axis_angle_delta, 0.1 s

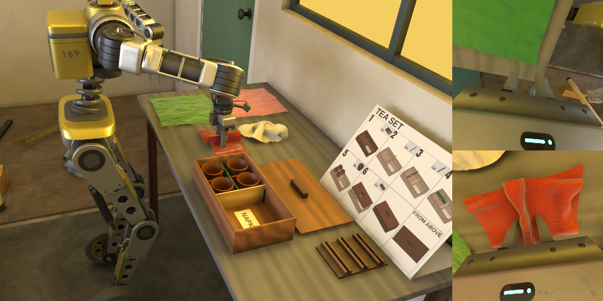R 399 -112 13, 0 0 -100, 10 -100 0, 34. L 241 285 86, 0 0 -100, -100 -4 0, 32. Base. Camera -58 -1337 803, 31 79 -53, 94 -32 7

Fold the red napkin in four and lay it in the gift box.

right position: -0.1 -0.1 -0.4; rotation: -0.14 0.95 -0.28 0.2; gripper: 3.3
left position: 0.1 0.0 0.0
base: 0.0 0.0 0.0
